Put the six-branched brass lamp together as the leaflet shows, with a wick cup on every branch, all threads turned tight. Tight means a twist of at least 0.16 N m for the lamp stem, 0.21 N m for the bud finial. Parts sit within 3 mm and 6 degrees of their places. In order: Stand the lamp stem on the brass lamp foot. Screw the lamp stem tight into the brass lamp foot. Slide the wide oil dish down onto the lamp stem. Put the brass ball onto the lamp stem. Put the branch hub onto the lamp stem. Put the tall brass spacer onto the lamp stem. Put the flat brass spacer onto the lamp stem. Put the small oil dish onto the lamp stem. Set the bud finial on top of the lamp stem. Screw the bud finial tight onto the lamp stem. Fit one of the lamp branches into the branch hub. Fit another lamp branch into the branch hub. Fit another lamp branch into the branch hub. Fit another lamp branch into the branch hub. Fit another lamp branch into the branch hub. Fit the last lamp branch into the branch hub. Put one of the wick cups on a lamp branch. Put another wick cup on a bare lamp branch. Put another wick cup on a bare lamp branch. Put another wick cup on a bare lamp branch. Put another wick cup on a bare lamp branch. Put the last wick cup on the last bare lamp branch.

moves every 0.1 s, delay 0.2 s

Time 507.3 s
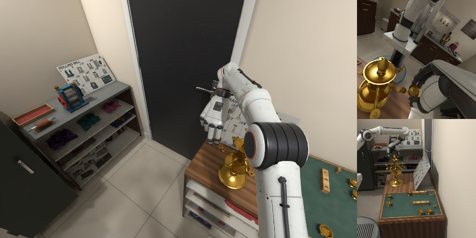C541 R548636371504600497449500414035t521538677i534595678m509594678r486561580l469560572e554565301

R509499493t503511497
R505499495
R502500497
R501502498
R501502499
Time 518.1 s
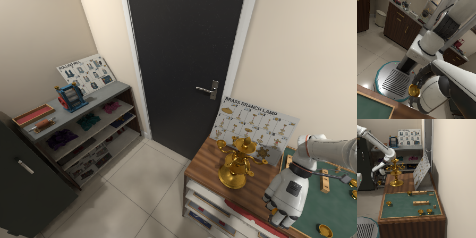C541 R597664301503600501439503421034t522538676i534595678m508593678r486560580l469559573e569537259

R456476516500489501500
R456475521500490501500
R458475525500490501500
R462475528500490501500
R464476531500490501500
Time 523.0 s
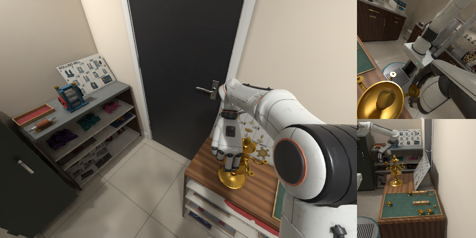C541 R555641343505600501482502402036t521537677i534595678m509593678r485561580l469559573e553544278

R500499499t500498500i500503500m500503500
Rt500495500i500506500m500508500r500499502l500499502
Rr500500505l500499504
Rt501497500r500499506l500498504
Rr500499504l502496505
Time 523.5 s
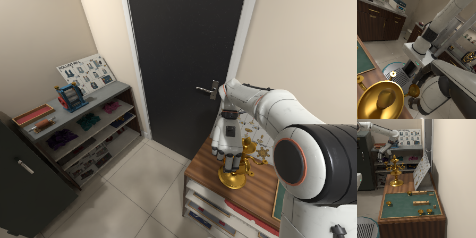C541 R555641343504600501482502402046t521533677i534601678m509600678r485560581l469559574e553544278

R501492498r501496506l502497505
R501483498t500499500r500498507l501499504
R509480489500495500500r500498505l501500503
R519484476499489500500r500500503l500500502
R529494466500484501500r500500502l500500502
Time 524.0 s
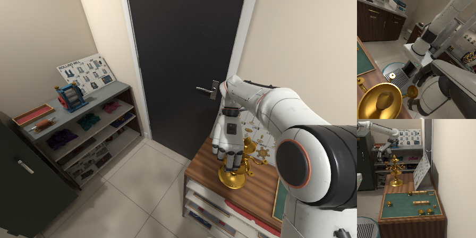C541 R556636342504600501483502402050t521531677i534602678m509602678r486557591l470555581e553543276

R535505462499480501500
R539511462499476500500l501501502
R540513464499474500500
R542513465498472499500
R545514468498470499500
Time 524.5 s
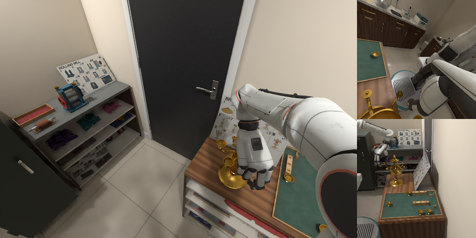C541 R573637325501600503519503402050t521530676i534602678m509602678r486557594l470555584e554536260

R546515471498470499500
R547515473498470499500
R547514476499472499500
R550514478499472499500
R550515482499475498500
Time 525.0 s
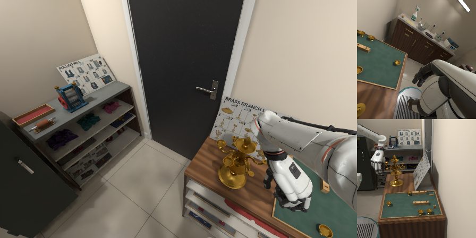C541 R598646309499600502568502427050t521530676i534602678m509602678r486557594l470556585e554532242

R550517484499477498500
R549519486499482498500
R549521487500487498500
R549525489500493497500
R546527490
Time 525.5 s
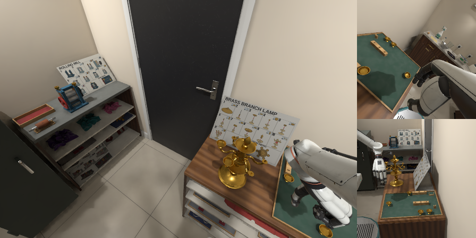C541 R625655301497600500592502461050t521530676i534602678m509602678r486557594l470556585e553531235

R541529490
R536531489501500498500
R531531489
R525527490
R518522491
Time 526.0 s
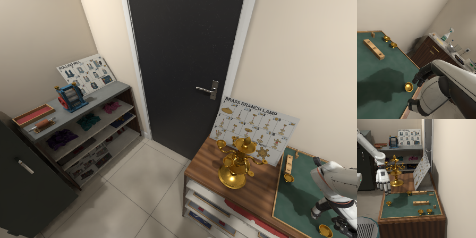C541 R648671296498600500594502465051t521530676i534602678m509602678r486557594l470556585e565534247

R512517493
R507510496
R503504498
hold
hold
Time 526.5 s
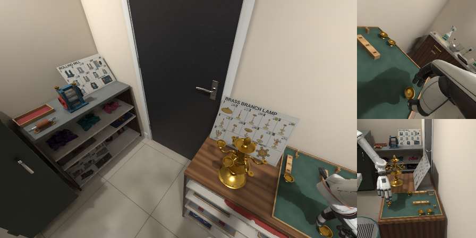C541 R656680292499600500594501465051t521530676i534602678m509602678r486557594l470556585e575537253

hold
hold
hold
R499500500
hold
hold
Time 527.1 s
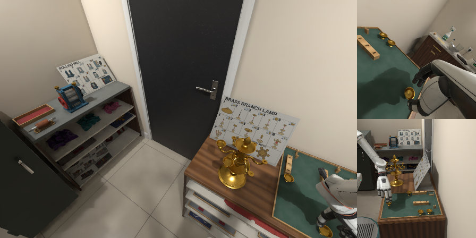C541 R656680292500600500594500465051t521530676i534602678m509602678r486557594l470556585e575537254

R501506499
R502512498
R501516498
R501515499
R500513500
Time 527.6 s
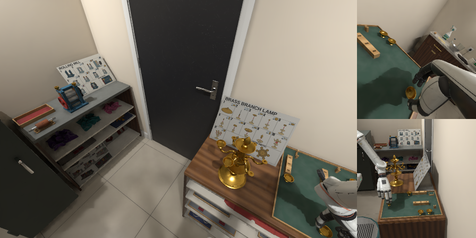C541 R656684292500600500594500465051t521530676i534602678m509602678r486557594l470556585e577538255

R500510500t500503500i499497500m500497500
R499507499t500505500i499495500m500495500
R499503499i500495500m500495500
Rt500504500i500495500m500495500
Rt500504500i500495500m500495500
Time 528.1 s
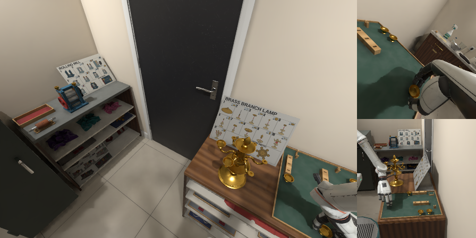C541 R656690292500600500594500465043t521534676i533598678m509599678r486557594l470556585e581541259

R500500499i500495500m500495500
Rt500501500i500499500m500499500
Rt500505499i500498499m499499499r500500498l500500498
Rt501509498i499496499m499498499r500500496l500500496
Rt501510498i499495499m500496499r500500496l501500496
Rt501510498i499494499m500495499r500500496l501501496
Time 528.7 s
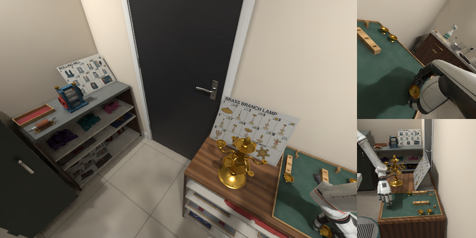C541 R657690292500600500594500465037t521536677i534595678m509594678r486557594l470556584e581541259

R500498500r500500496l501501496
R499491500r500500496
R497482501500499500500i499494498r500501496l500501497
R491473504500497500500r500501496l500501497
R484467508500494500500
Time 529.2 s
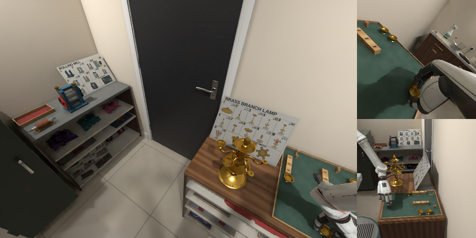C541 R656689292500600500594500465035t521537676i534594678m509593678r486557587l470557578e580540258

R474463513500491500500r499501497l500501497
R468464517501489501500
R464466521501487501500r500502498l500501498
R463468523501486502500
R462469525501486502500r500502498l500501499
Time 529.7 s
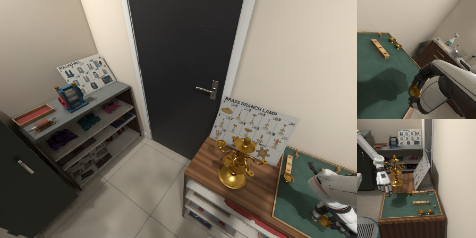C541 R646672298501600501597499477035t521537676i534594678m509593678r486558582l469559573e565533246

R462471526501485502500
R463471529501484502500
R464472529501485503500
R465473531501485503500
R467474532501486503500
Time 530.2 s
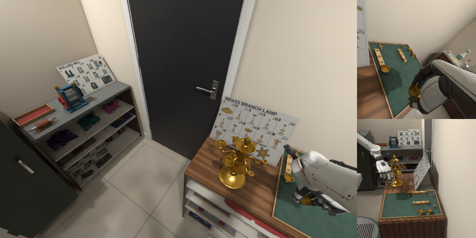C541 R625655312500600502600500504035t521537676i534594678m509593678r486560580l469560572e551531231

R471476533500488503500
R476479531500490502500
R481482528501492502500
R485485524501495502500
R490489518501497502500
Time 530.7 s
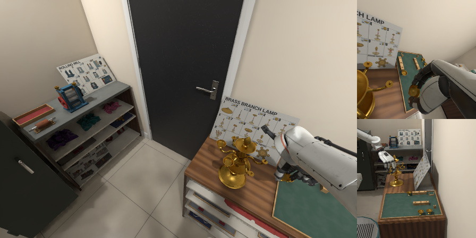C541 R608642329498600501596502527035t521537676i534594678m509593678r486560579l469560572e550531226

R494491514501497501500
R497495507
R499498502
hold
hold
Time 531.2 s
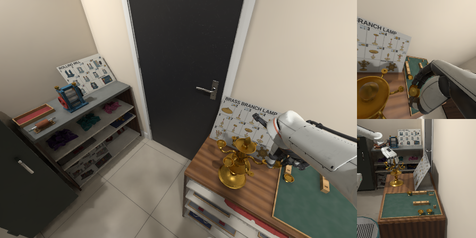C541 R603636338497600502594503533035t521537676i534594678m509593678r486560579l469560572e551531229

hold
hold
R499500505t500510498r499501500
R497500511499500500500
R496501515
